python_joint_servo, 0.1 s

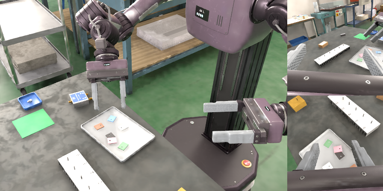R joints 51 15 -34 91 -73 -32 -112, 588 69 107, 40 66 -64, 84 -54 -2, 61. L joints -18 47 43 116 -53 22 -136, 501 341 199, 77 -64 -7, -63 -74 -23, 110. Torso joints 592. Camera 891 603 617, -48 -62 -62, -79 62 0
right.servo_j([0.896, 0.254, -0.597, 1.582, -1.270, -0.556, -1.956])
right.gripper.move(0.061)
left.servo_j([-0.318, 0.813, 0.751, 2.029, -0.924, 0.384, -2.381])
left.gripper.move(0.110)
torso.move(0.592)

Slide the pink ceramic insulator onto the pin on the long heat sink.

right.servo_j([1.003, 0.189, -0.709, 1.379, -1.278, -0.530, -2.021])
right.gripper.move(0.054)
left.servo_j([-0.319, 0.813, 0.752, 2.029, -0.924, 0.385, -2.382])
